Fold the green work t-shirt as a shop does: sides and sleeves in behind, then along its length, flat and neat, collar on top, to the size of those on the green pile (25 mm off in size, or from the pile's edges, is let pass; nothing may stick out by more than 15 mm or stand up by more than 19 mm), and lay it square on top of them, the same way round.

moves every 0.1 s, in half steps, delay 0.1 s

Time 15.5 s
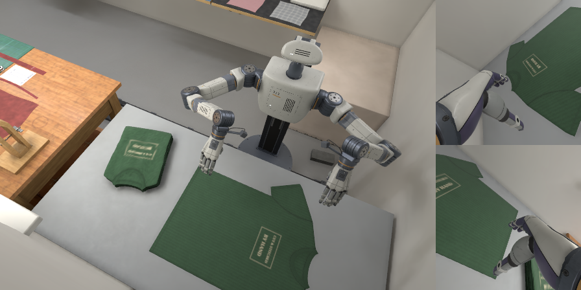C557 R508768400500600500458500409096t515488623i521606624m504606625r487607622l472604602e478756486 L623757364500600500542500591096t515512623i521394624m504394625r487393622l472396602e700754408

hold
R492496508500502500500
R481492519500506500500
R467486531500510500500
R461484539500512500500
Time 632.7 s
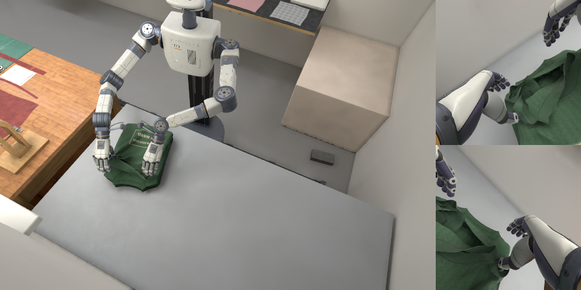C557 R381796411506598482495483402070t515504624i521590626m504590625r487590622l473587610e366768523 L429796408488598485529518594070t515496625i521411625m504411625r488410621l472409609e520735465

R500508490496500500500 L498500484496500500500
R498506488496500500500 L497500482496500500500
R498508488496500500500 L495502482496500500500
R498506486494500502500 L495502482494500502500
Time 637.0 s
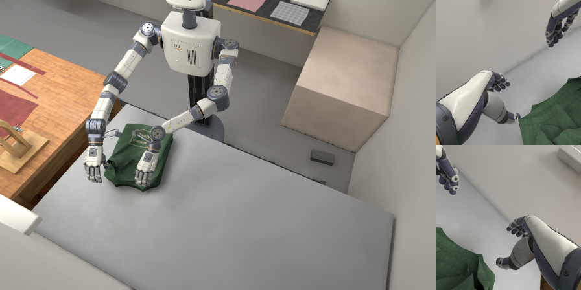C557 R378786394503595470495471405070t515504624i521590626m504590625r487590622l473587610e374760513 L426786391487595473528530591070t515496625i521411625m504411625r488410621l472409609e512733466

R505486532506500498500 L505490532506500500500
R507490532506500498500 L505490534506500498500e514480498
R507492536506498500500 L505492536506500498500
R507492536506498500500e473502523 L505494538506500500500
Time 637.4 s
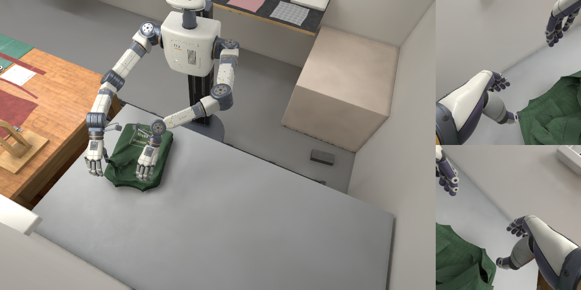C557 R379783401504596474495474404070t515504624i521590626m504590625r487590622l473587610e369762517 L427784397488596476528526592070t515496625i521411625m504411625r488410621l472409609e516730466

R507496538506500498500 L505498538506500500500
R507498536506500498500 L505498534506500498500
R505500524 L503500522
R500498508502500500500 L502500508
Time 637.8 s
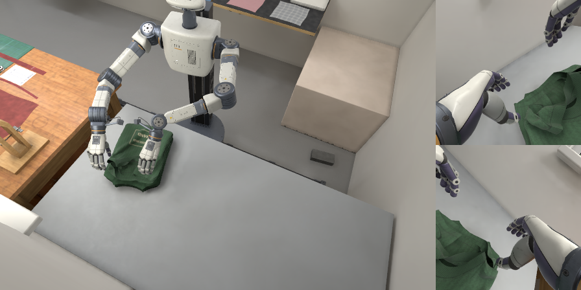C557 R380782409505597478495478403070t515504624i521590626m504590625r487590622l473587610e365763522 L428783405488597480529523593070t515496625i521411625m504411625r488410621l472409609e519729466

hold
hold
L500500500
R502500508 L500500508502500500500
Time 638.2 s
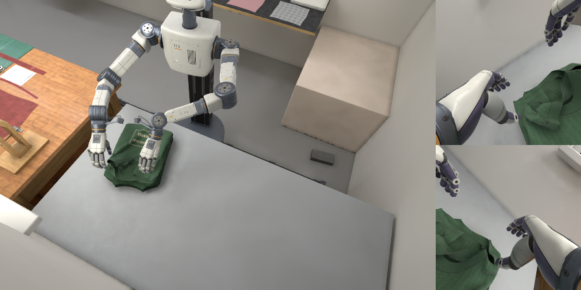C557 R380782409505598478495479402070t515504624i521590626m504590625r487590622l473587610e365763521 L429783405489597480529522593070t515496625i521411625m504411625r488410621l472409609e519729466

R505500522502500498500 L503500520506502502500
R505502532506500498500 L507502528506502502500
R505504534 L507504532506500500500
R507506532506498500500 L505508532506500498500
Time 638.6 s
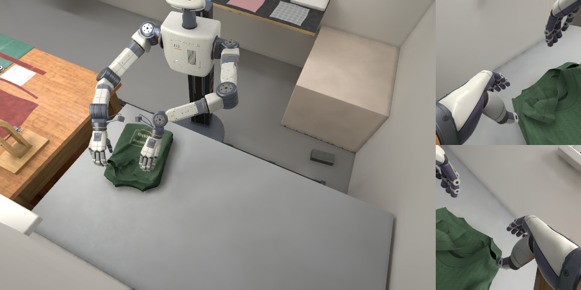C557 R381782413505598480495481402070t515504624i521590626m504590625r487590622l473587610e362764525 L429784409488598483529520594070t515496625i521411625m504411625r488410621l472409609e522728465

R505510530 L505510530506500500500e508494500
R507512528506500498500 L505510528506500500500
R505512528 L505510526
R505510524504500500500 L503512524504500498500
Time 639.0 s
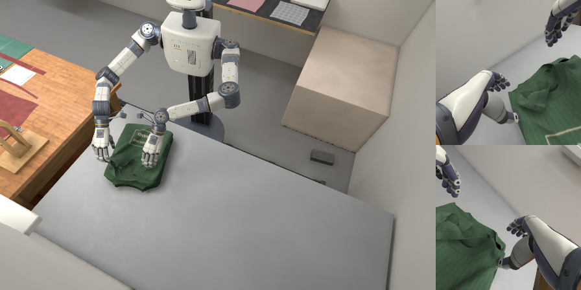C557 R383784420506598484495484401070t515504624i521590626m504590625r487590622l473587610e360766528 L430785416488598487529516594070t515496625i521411625m504411625r488410621l472409609e524728465

R505512522504500500500 L503512522
R504510516 L501510518504500500500
R500506508 L502506508502500500500
hold
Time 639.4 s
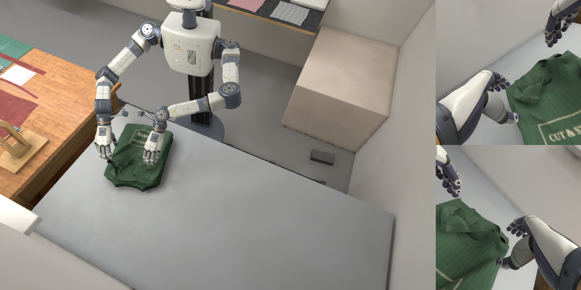C557 R383786424506599485495486401070t515504624i521590626m504590625r487590622l473587610e359768530 L431787420489599489529514595070t515496625i521411625m504411625r488410621l472409609e525729465

R500500500
hold
R500500500502500500500
R500502498504500498500 L500504498
R500506498508500498500 L498508496
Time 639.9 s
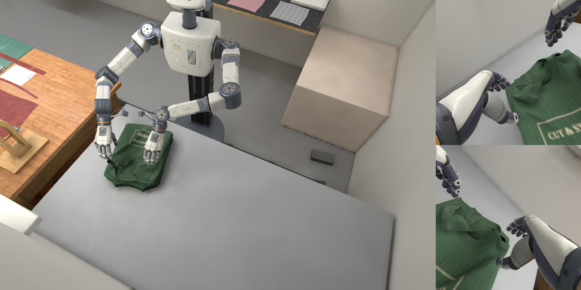C557 R383787424507599487495487401070t515504624i521590626m504590625r487590622l473587610e359767530 L431788420489599489529514595070t515496625i521411625m504411625r488410621l472409609e525729465

R500510498508500498500 L498510494498500498500
R500512496510500500500 L496510494
R500512496510500498500 L496510492
R500512496512500498500 L496512492
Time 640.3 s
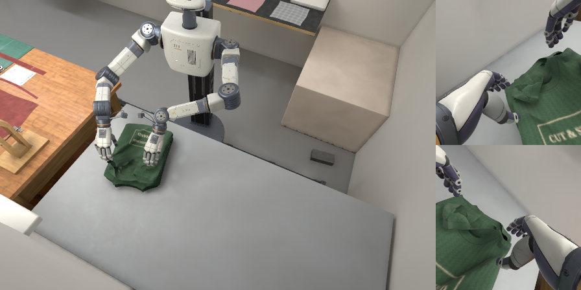C557 R383789423508599493494494400070t515504624i521590626m504590625r487590622l473587610e360766527 L430790418490599488529514595070t515496625i521411625m504411625r488410621l472409609e523730465

R500516498512500498500 L496512492498500502500
R500516498512500500500 L494514492
R500516498512500498500 L496514492
R500516496512500498500 L498514492
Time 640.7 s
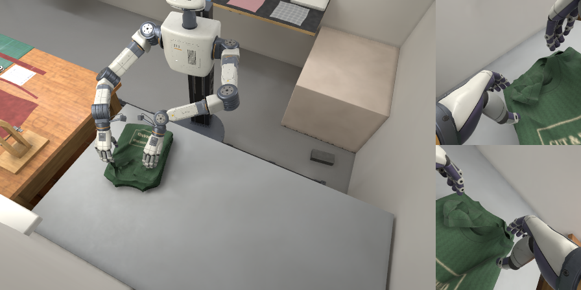C557 R384792423510600502494503400070t515504624i521590626m504590625r487590622l473587610e363765524 L429793417489599488529515594070t515496625i521411625m504411625r488410621l472409609e522732465

R500516496512500498500 L498514492498500500500
R500514498514500498500 L498514492
R500514498514500498500 L498514494498500500500
R498514496512500500500 L498514496
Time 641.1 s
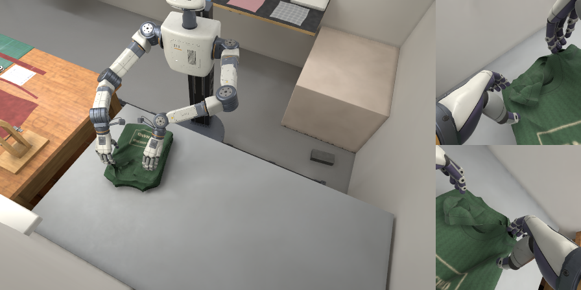C557 R383795423511599511495512401070t515504624i521590626m504590625r487590622l473587610e366763521 L429795415489598487529516594070t515496625i521411625m504411625r488410621l472409609e521734465

R500516496510500500500 L496514496
R500512498508500498500 L498512494498500500500e494502500
R500512498508500498500 L498512496e494500500
R500510498508500500500 L500508498
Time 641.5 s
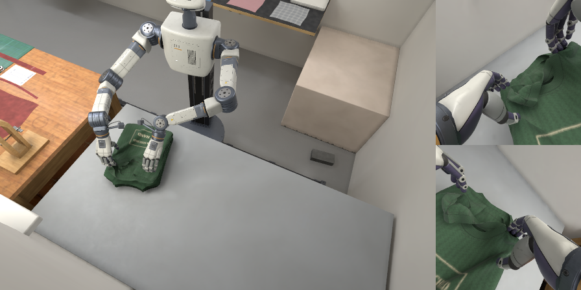C557 R383798423513598518495519402070t515504624i521590626m504590625r487590622l473587610e368762518 L429798414489598486529517594070t515496625i521411625m504411625r488410621l472409609e520735465

L500506498
R500502500502500500500
hold
hold
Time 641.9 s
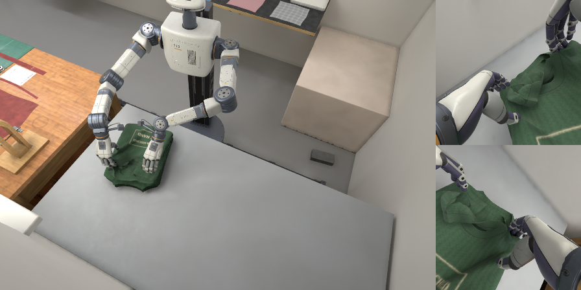C557 R383799423513597520495521402070t515504624i521590626m504590625r487590622l473587610e369762517 L429799414489598486529517594070t515496625i521411625m504411625r488410621l472409609e520735465

hold
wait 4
R500504496 L498500498
R498508492498500500500 L496502494
R498510492 L496504490
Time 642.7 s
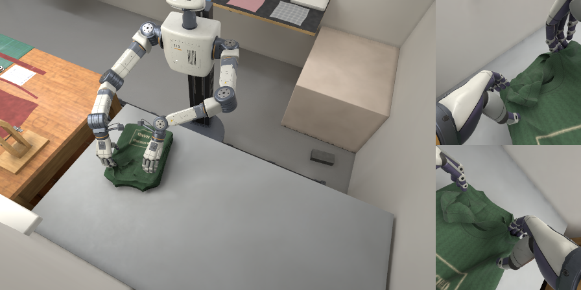C557 R383799422513597520495521402070t515504624i521590626m504590625r487590622l473587610e370762517 L428799414489598486529517594070t515496625i521411625m504411625r488410621l472409609e519735465

R498510492 L498504488
R498508490 L496502488
R498506490498500502500 L496502488
R498504488 L498500486
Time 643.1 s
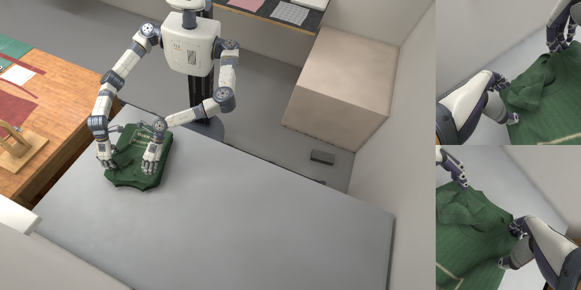C557 R383801420513597519495520402070t515504624i521590626m504590625r487590622l473587610e371761516 L427800411489598486529517594070t515496625i521411625m504411625r488410621l472409609e518736466

R500504488 L498500486
R500502486 L498500484
R498502486 L498502484
R496502486498500500500 L498500484
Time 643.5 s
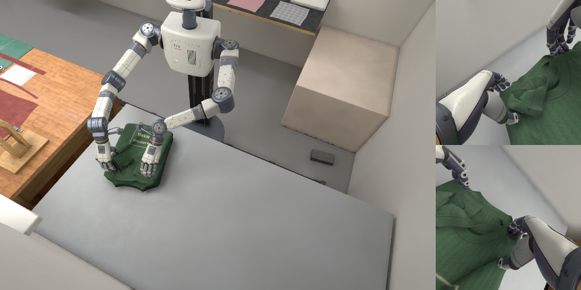C557 R382802418512597519495520402070t515504624i521590626m504590625r487590622l473587610e374760514 L427800408489598486529517594070t515496625i521411625m504411625r488410621l472409609e516737466

R498500484 L498500484
R498500484 L498500484
R496500484 L498500484
R496502484 L498500484
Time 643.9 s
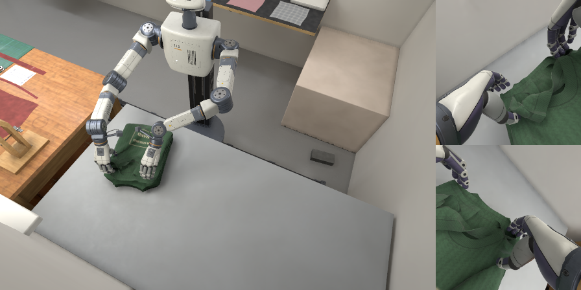C557 R382802415512598518495519402070t515504624i521590626m504590625r487590622l473587610e377758511 L426800405489598486529517594070t515496625i521411625m504411625r488410621l472409609e514738466

R495502482498500500500 L498500484
R495500482 L498500484
R497500482 L498500484
R495500482 L498500484
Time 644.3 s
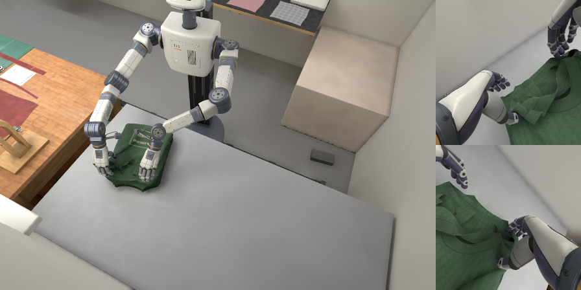C557 R381802411512598517495518402070t515504624i521590626m504590625r487590622l473587610e381754508 L426800402489598486529517594070t515496625i521411625m504411625r488410621l472409609e512738466

R497500482 L498500486
R496502484 L498500486
R496500484498500502500 L498500488e490494502
R496500486 L500500488
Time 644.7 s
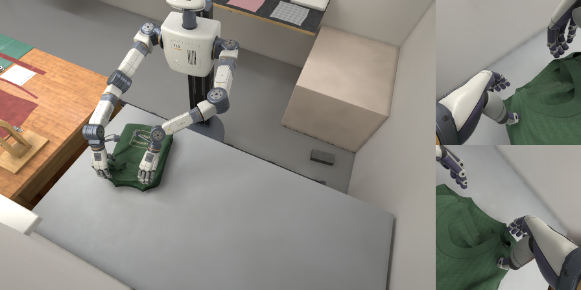C557 R380802408512598517495518402070t515504624i521590626m504590625r487590622l473587610e387748503 L425800399489598486529517594070t515496625i521411625m504411625r488410621l472409609e510739467

R498500490e547454477 L500498490
Re538466483
L500500498
hold
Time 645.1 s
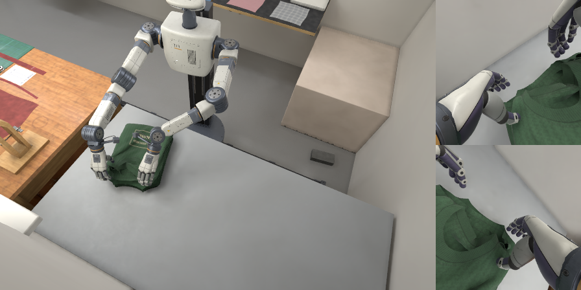C557 R380802406512598517495517402070t515504624i521590626m504590625r487590622l473587610e394742500 L425800397489598486529517594070t515496625i521411625m504411625r488410621l472409609e509739467

hold
hold
hold
R498498494492500500500e456538515 L500502500498500502500
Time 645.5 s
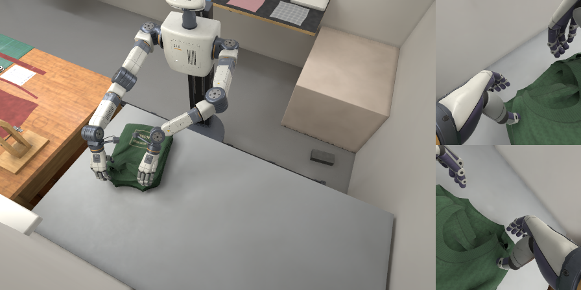C557 R379802406511598517495517402070t515504624i521590626m504590625r487590622l473587610e394742500 L425800397489598486529517594070t515496625i521411625m504411625r488410621l472409609e509739467

R498498496486500500500e419574540 L502504502
R498504506484500502500 L500506504496500500500
R502504510482500503500 L498506504
R502496506480500503500 L500502500496500500500
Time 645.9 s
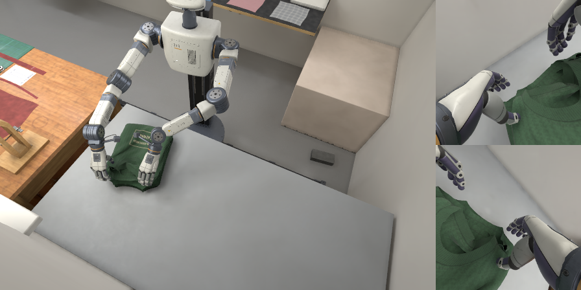C557 R379802406510599508495508401070t515504624i521590626m504590625r487590622l473587610e379756509 L425800398488598484529519594070t515496625i521411625m504411625r488410621l472409609e510739467

R502498504478500503500 L502504500496500502500
R500498504476498503500 L502506502496500502500
R500500506476498503500 L500506500
R500498506478500503500 L500506500496500500500
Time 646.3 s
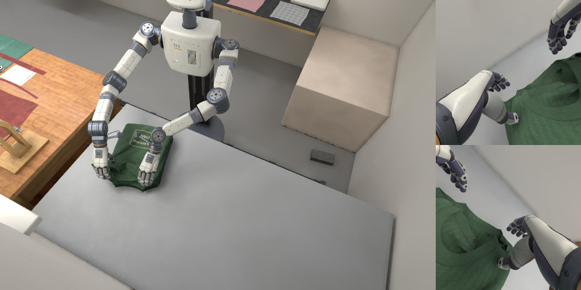C557 R380802406507599492495492400070t515504624i521590626m504590625r487590622l473587610e371764517 L425801398487597481529522593070t515496625i521411625m504411625r488410621l472409609e511740467

R502498504480500503500 L500504500496500500500t501499500
R500500504482500503500 L502504500
R500500504484500502500 L502504500498500500500
hold
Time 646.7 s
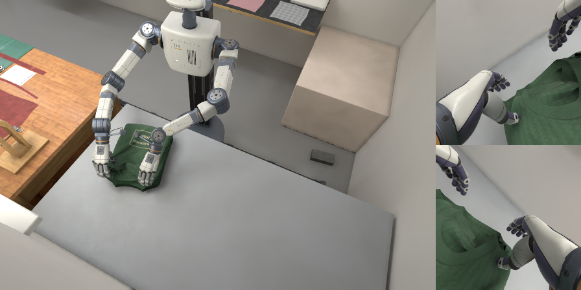C557 R380801406505597478495478402070t515504624i521590626m504590625r487590622l473587610e368769523 L426802398487597479529523593070t515496625i521411625m504411625r488410621l472409609e511740467

R500502500496500500500
hold
hold
hold
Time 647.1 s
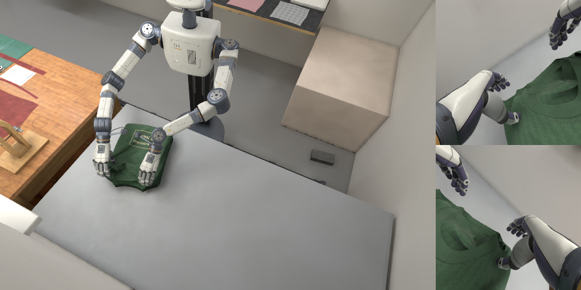C557 R380801407505597475495475403070t515504624i521590626m504590625r487590622l473587610e367770523 L426802398487597479529524593070t515496624i521411625m504411625r488410621l472409609e511740467

Lt499500499
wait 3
R500500498 L500502496498500500500
R498500496 L500502494496500500500t499499501
R498500494498500502500 L502502492
R498500492 L502502490
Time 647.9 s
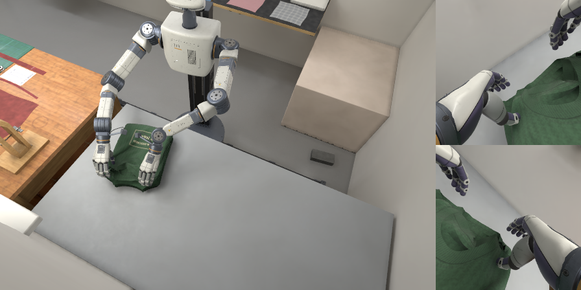C557 R379801406505597475496475403070t515504624i521590626m504590625r487590622l473587610e368769523 L426802397487597478529525592071t515497624i521411625m504411625r488410621l472409609e511740467

R498502490498500500500 L502502488496500502500
R498500490496500500500 L500500488
R498500490 L502500488496500500500
R498502490496500500500 L502500488496500500500
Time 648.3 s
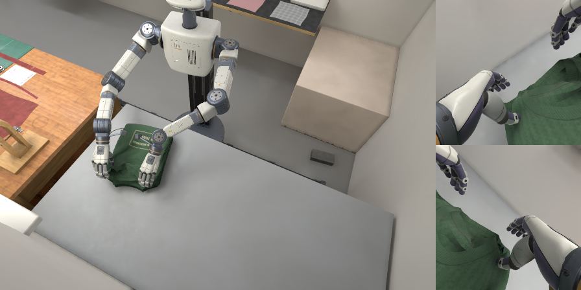C557 R379801404504596473496473404070t515504624i521590626m504590625r487590622l473587610e368769522 L426802395487596476529527592071t515497624i521411625m504411625r488410621l472409609e511741467

R498502490 L502502490496500500500t500498500
R498502490496500500500 L502502490496500502500t500498500
R498498490 L500500490496500502500
R498500492 L502500490496500500500
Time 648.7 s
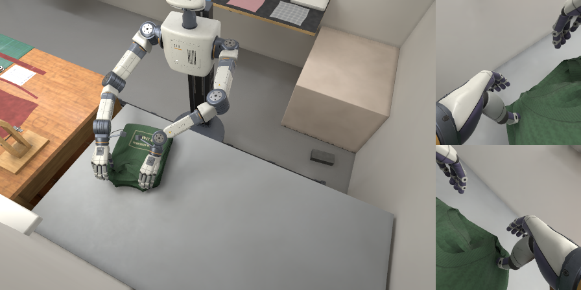C557 R378801402504596471496471404070t515504624i521590626m504590625r487590622l473587610e369769521 L426802393486595474529529591070t515496624i521411625m504411625r488410621l472409609e511742467

R498500492498502502500 L500500492496500500500
R498502494 L500502494
R500500496498500500500 L500500496
Lt501499500
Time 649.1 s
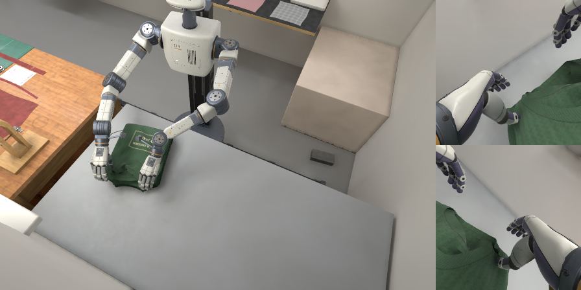C557 R378801401503595470495470405070t515504624i521590626m504590625r487590622l473587610e370769520 L426802391486595472528531591070t515496624i521411625m504411625r488410621l472409609e510742467

hold
R500502500
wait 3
R500504500
R500506500 Lt500498500
